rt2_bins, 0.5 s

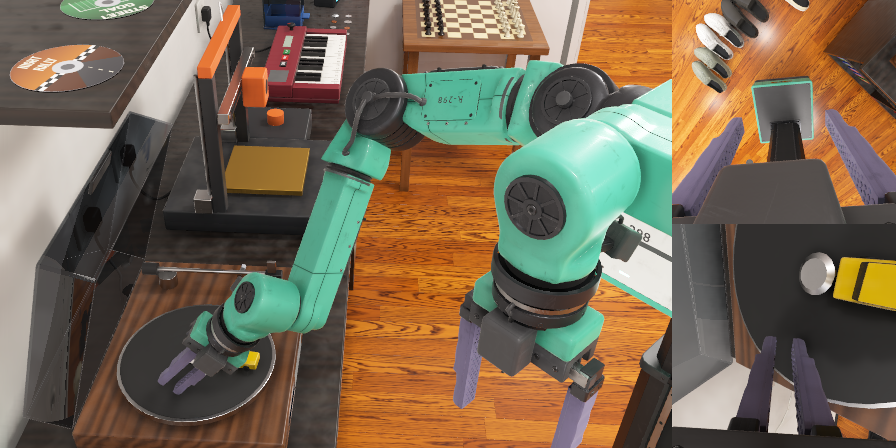R 443 -532 91, 40 -49 -77, -50 59 -63, 15. L 389 -32 429, 0 0 -100, 0 -100 0, 80. Camera 738 153 907, -53 -60 -60, -75 66 0

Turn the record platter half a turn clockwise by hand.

0 127 128 145 128 128 128 205 129 128 128 128 128 128 0
